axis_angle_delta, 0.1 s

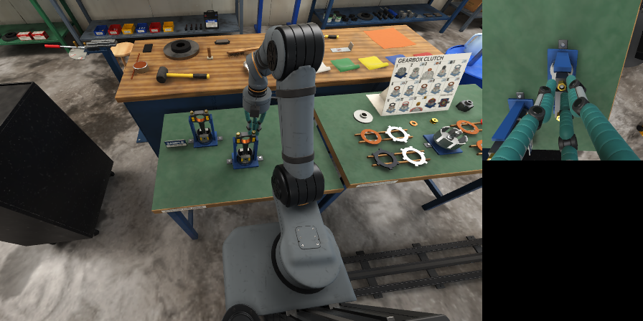R 569 37 225, 0 1 -100, -71 -71 0, 21. Camera 10 160 857, 55 -7 -83, -12 -99 0

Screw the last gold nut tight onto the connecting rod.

position: 0.0 0.0 0.0; rotation: -0.11 0.04 0.99 0.1; gripper: 0.0
